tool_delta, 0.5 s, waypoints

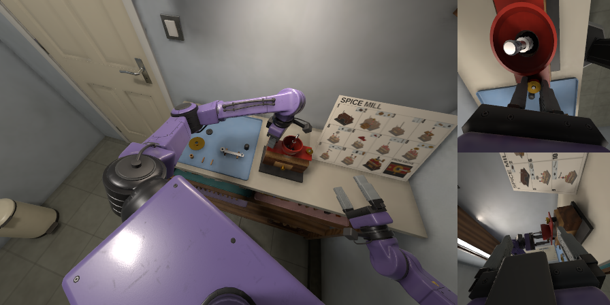R 394 484 174, -14 0 99, 0 100 0, 94. L 189 526 382, 0 100 0, -59 0 -81, 27. Base. Head 40 58. Camera 662, 0 85 53, 100 0 0

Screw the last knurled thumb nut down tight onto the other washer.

R500500500 L499501500500500438515 B500500500
